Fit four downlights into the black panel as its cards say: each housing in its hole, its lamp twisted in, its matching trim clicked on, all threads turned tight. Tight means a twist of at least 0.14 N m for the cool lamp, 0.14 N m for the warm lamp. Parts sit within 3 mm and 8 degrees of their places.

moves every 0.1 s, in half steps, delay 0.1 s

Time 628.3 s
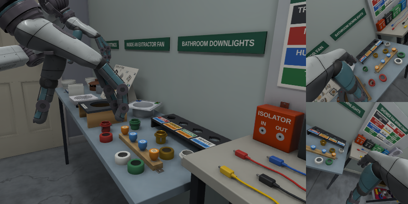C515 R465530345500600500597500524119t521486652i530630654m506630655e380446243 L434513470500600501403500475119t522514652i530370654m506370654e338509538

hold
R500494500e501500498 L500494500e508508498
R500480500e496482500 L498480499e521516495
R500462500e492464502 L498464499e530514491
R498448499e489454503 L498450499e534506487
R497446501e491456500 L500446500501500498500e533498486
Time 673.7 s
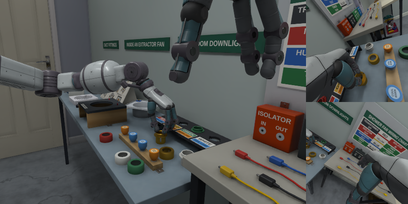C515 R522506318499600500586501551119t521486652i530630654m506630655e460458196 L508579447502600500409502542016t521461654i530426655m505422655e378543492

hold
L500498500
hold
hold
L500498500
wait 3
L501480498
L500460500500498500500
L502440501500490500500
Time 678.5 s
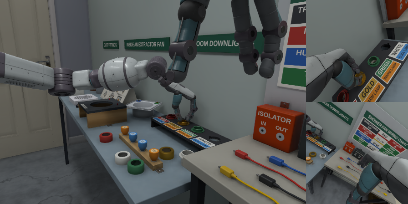C515 R522505318500600500586500551119t521486652i530630654m506630655e460458196 L534576471502600502401502484016t521460653i530425655m505422655e397540486

L502508501500500500500t500511500i500488500m500491500
L502502501t500513500i500487500
L500498500t500514501
L498498499t501511501i500497500
Lt500503501
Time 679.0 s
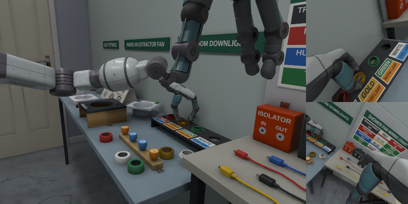C515 R522506318499600500586501551119t521486652i530630654m506630655e460458196 L534576472501600502401501484041t521473653i530411655m506412655e397540487

L500496500t500498500i500501500
L500492500
L500476500
L500462496
L498456483500498500500e506478506
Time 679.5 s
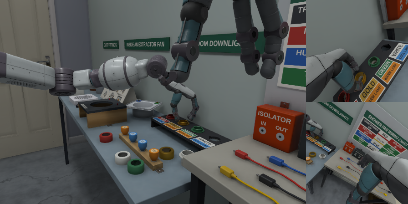C515 R522506318500600500586500551119t521486652i530630654m506630655e460458196 L534574471501600502401502484040t521473653i530412655m506412655e397539487

L497466462
L495484434500496500500
L493500408500496500500
L490508391500496500500
L490508386500494500500e525516479
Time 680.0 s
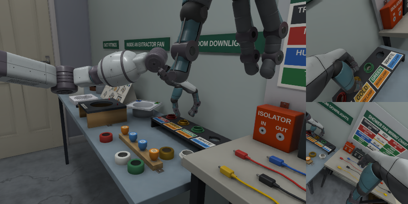C515 R522506318499600500586501551119t521486652i530630654m506630655e460458196 L533567457502600502402502481040t521473653i530412655m506412655e400539485

L490510383e531516476
L489508385500494500500e536516471
L490510383499494502500e540520467
L490506386e544518464
L490510386499496502500e546520461
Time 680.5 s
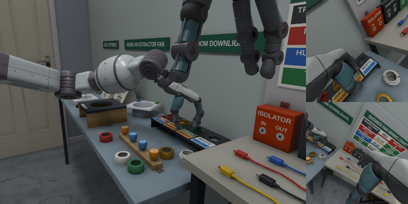C515 R522506318500600500586501551119t521486652i530630654m506630655e460458196 L531569428502600502403503476040t521473653i530412655m506412655e409543478

L491508393500496500500e544518460
L494506413500496500500
L494506438
L496504469
hold
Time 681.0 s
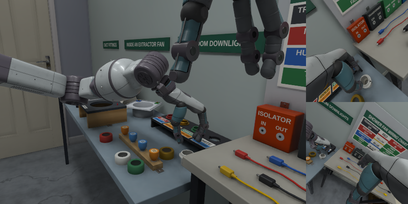C515 R522506318499600500586501551119t521486652i530630654m506630655e460458196 L529571406502600502404503474040t521473653i530412655m506412655e417547470

L500500500
hold
hold
L498516499498498499500t500497500i500504500m500504500
L498532499t500495500i500505500m500505500
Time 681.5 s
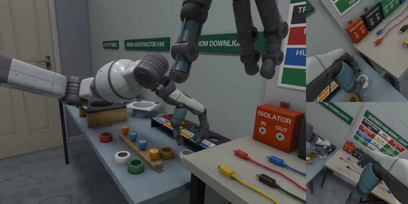C515 R522506318500600500586500551119t521486652i530630654m506630655e460458196 L529571405502600502404503474040t521473653i530412655m506412655e417547470

L498542499i500505500m500505500
L500534500t500496500i500505500m500505500
L498528499t500496500i500505500m500505500
L500518500t500496500i500505500m500506500
Lt500496500i500506500m500506500e499496502
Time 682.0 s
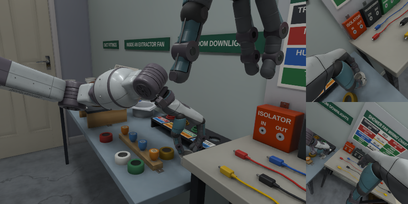C515 R522506318500600500586500551119t521486652i530630654m506630655e460458196 L528579405502600501404503473025t522466653i530421655m506421655e415551469

Lt500495500i500506500m500500499
Lt500495500i500506500
Lt500494500i500507500
Lt500493499i500505499
Lt500493499i500502499
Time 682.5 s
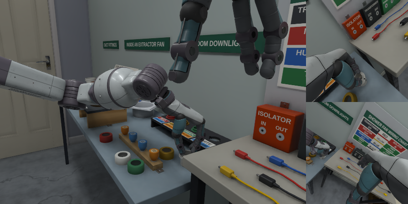C515 R522506318500600500586500551119t521486652i530630654m506630655e460458196 L528579405502600501404503473017t521462654i530427656m506421654e415551469

Lt500496499i500506498
Lt501492498i500509498m500502500
Lt501488496i500512496m500503499
Lt501486496i499513496m500503499
Li499512496
L500504500
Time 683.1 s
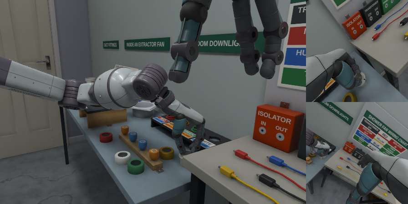C515 R522506318500600500586500551119t521486652i530630654m506630655e460458196 L529579405503600501404503473016t520462653i530428656m505422654e415551469

L500500500
L500498500
hold
L500498500
hold
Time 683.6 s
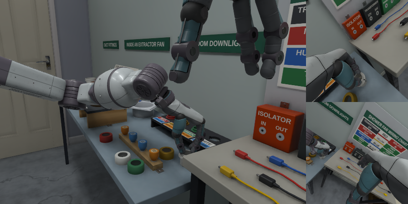C515 R522506318499600500586501551119t521486652i530630654m506630655e460458196 L528579405502600501404503473016t519462653i530428656m505422654e415551469

hold
hold
L502480501
L502460501500498500500
L508442506500488500500
L514444512499476502500
